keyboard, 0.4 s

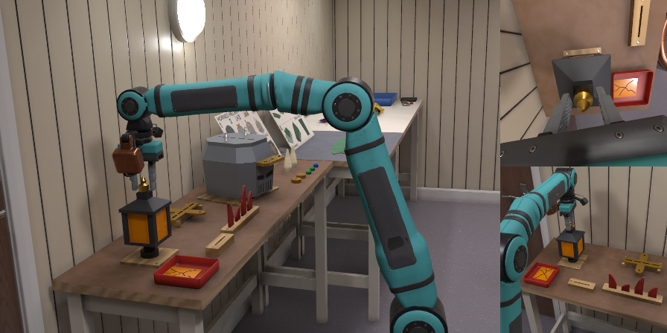R -307 431 1585, 0 100 0, 98 0 -21, 40. Camera 641, -1 24 97, 100 4 0

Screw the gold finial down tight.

> q41
